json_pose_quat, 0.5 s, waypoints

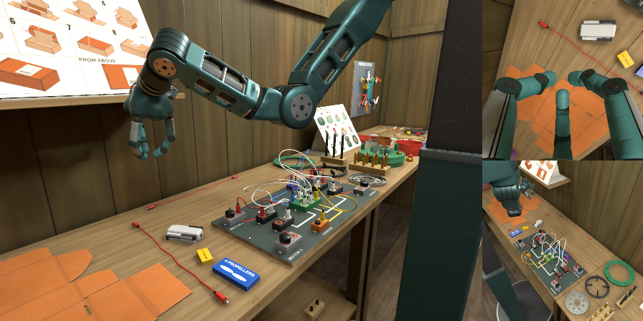R 401 423 260, 33 -1 -95, -94 3 -33, 18, tips 0 -17 153, 15 8 152, -15 8 152. Base. Camera -173 690 396, 69 -68 -27, -71 -71 -3
{"arm": {"position": [0.401, 0.423, 0.260], "rotation": [0.115, -0.687, 0.707, -0.119], "gripper": 0.018, "thumb": [0.000, -0.017, 0.153], "index": [0.015, 0.008, 0.152], "middle": [-0.015, 0.008, 0.152]}, "base": [0.000, 0.000, 0.000]}

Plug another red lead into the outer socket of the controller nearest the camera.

{"arm": {"position": [0.401, 0.423, 0.140], "thumb": [0.000, -0.018, 0.153]}}
